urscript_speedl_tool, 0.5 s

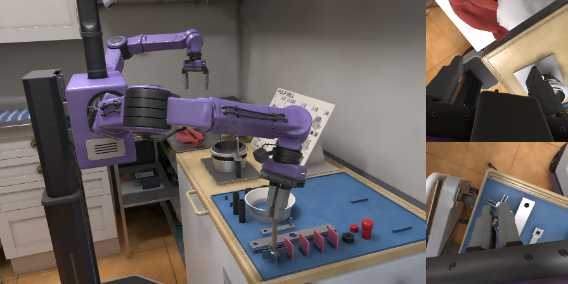R 125 427 726, -23 94 -25, -74 0 67, 11. L -92 275 1623, 0 100 0, 89 0 -46, 94. Base. Camera 567, -1 32 95, 100 5 0

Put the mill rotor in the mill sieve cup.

speedl(in_tool([-0.032, 0.106, -0.166, 0.16, -0.01, -0.42]), a=5) # right
rq_move(255) # right
speedl(in_tool([0.000, 0.000, 0.000, 0.00, 0.00, 0.00]), a=5) # left
rq_move(0) # left
set_base([0.000, 0.000, 0.000])
